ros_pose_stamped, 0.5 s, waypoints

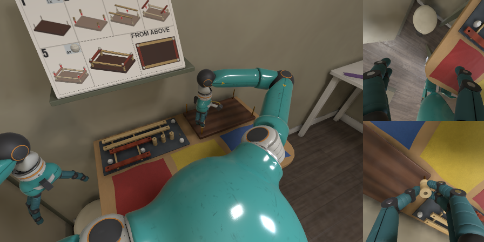R 406 -267 110, 2 0 -100, -51 86 -1, 10, tips 0 -13 145, 12 15 147, -12 12 147. L 332 330 184, 0 -1 -100, 34 -94 1, 126, tips 0 75 145, 12 -74 147, -12 -74 147. Base. Camera -74 147 719, 61 -38 -69, -55 -84 -3
right_pose: {position: {x: 0.4056, y: -0.2671, z: 0.1103}, orientation: {x: -0.266, y: 0.964, z: -0.003, w: 0.008}}
right_gripper: {position: 0.0096}
right_thumb: {thumb_x: 0.0000, thumb_y: -0.0132, thumb_z: 0.1454}
right_index: {index_x: 0.0115, index_y: 0.0149, index_z: 0.1469}
right_middle: {middle_x: -0.0115, middle_y: 0.0120, middle_z: 0.1469}
left_pose: {position: {x: 0.3315, y: 0.3295, z: 0.1839}, orientation: {x: 0.985, y: 0.173, z: 0.002, w: 0.003}}
left_gripper: {position: 0.1261}
left_thumb: {thumb_x: 0.0000, thumb_y: 0.0751, thumb_z: 0.1454}
left_index: {index_x: 0.0115, index_y: -0.0741, index_z: 0.1465}
left_middle: {middle_x: -0.0115, middle_y: -0.0741, middle_z: 0.1465}
base: {forward: 0.0000, left: 0.0000, turn_left: 0.000}

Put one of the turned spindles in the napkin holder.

right_pose: {position: {x: 0.4057, y: -0.2669, z: 0.1011}, orientation: {x: -0.266, y: 0.964, z: -0.003, w: 0.008}}
right_gripper: {position: 0.0000}
right_thumb: {thumb_x: 0.0000, thumb_y: -0.0068, thumb_z: 0.1433}
right_index: {index_x: 0.0115, index_y: 0.0069, index_z: 0.1442}
right_middle: {middle_x: -0.0115, middle_y: 0.0095, middle_z: 0.1461}
base: {forward: -0.0002, left: 0.0002, turn_left: 0.000}
